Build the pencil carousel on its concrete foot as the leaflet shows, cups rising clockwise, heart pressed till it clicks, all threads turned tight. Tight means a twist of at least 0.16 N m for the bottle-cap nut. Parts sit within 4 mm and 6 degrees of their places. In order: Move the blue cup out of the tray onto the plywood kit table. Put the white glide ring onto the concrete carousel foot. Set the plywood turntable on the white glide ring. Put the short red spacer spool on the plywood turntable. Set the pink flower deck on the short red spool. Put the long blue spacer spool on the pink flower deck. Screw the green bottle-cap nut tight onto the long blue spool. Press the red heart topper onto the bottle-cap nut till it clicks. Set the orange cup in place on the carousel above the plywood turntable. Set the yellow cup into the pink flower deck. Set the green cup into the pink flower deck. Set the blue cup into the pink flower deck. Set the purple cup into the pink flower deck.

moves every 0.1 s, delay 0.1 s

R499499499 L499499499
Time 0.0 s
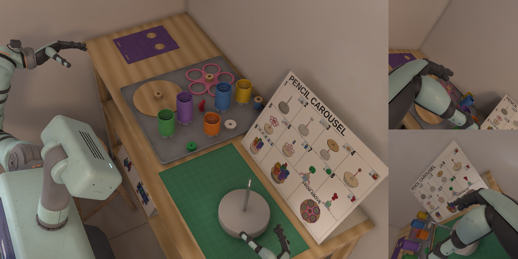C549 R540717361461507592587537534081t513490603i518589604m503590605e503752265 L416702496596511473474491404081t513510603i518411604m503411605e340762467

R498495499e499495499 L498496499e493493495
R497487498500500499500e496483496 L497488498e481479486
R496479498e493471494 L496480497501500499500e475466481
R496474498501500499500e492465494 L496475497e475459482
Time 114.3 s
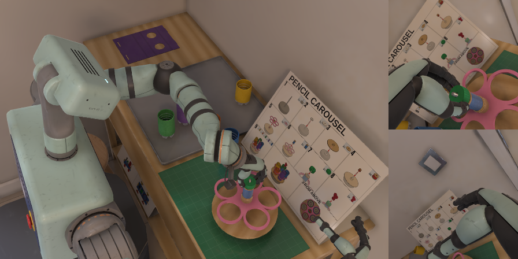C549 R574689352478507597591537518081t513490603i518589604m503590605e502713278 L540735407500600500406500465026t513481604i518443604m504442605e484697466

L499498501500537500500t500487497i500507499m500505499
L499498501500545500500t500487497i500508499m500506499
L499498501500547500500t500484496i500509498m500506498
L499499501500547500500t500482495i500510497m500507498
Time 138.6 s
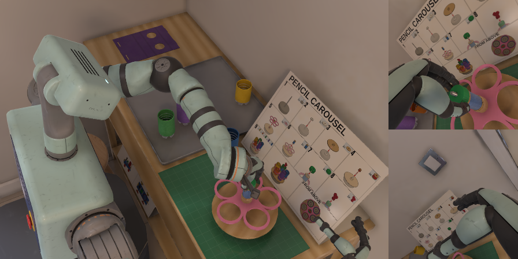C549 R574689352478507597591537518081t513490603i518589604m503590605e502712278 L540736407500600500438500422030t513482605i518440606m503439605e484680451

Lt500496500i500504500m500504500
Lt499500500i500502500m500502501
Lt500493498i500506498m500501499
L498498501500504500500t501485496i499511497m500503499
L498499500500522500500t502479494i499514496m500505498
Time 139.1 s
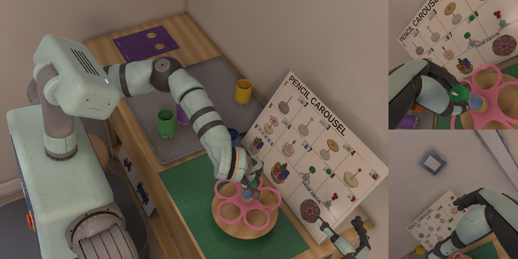C549 R574689352478507597591537518081t513490603i518589604m503590605e502712278 L540736407500600500438500422027t513481605i518442606m503441605e484680451

L498499500500542500500
L498498502499551500500t501480494i500515496m501506498
L499498502499552500500t501481494
L499498501500552500500
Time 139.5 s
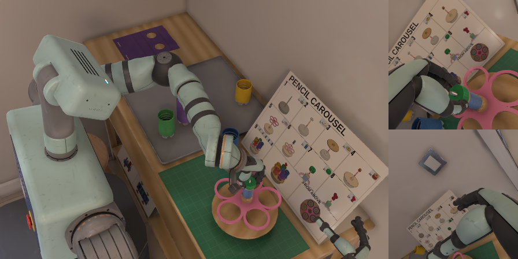C549 R574689352478507597591537518081t513490603i518589604m503590605e502712278 L540736407499600500407499464024t514479604i518442605m503442605e483688466

L499499501500553500500
L499499501499553500500t500482495i498513496
L499498501499552500500t500483495i498512496m500504499
L500498501499552500500
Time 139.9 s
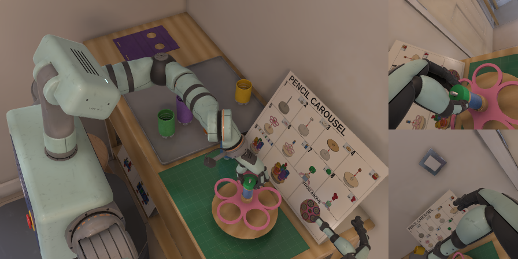C549 R574689352478507597591537518081t513490603i518589604m503590605e502713278 L540736407499600501414499551024t514479604i518443606m504442605e479703480

L500498501499553500500t500484496i499511497
L500499501499553500500t499484496m500503499
L500499500500552500500
L500498500500552500500t498485496
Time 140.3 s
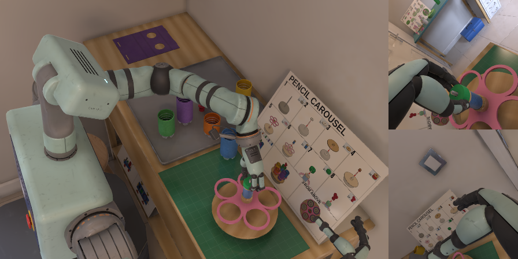C549 R574689352478507597591537518081t513490603i518589604m503590605e502713278 L540736407500600500467499594025t515480605i518443606m504442605e480708475

L500498500499549501500
L499499499499531500500t497486496
L499499499500511500500
Lt497485496
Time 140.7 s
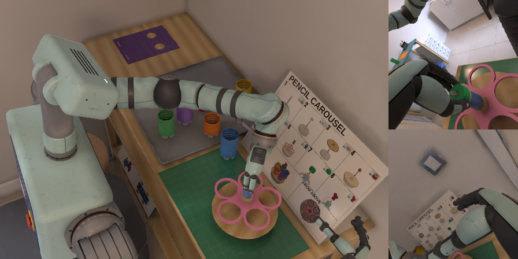C549 R574689352478507597591537518081t513490603i518589604m503590605e502712278 L540736407500600499531501595025t515479605i518442606m504442605e485703458

Lt497484496
Lt497483495i500513496m500504499
Lt497487496i500510497m500503499
L499498499500501500500t499496499i500503499m500501500
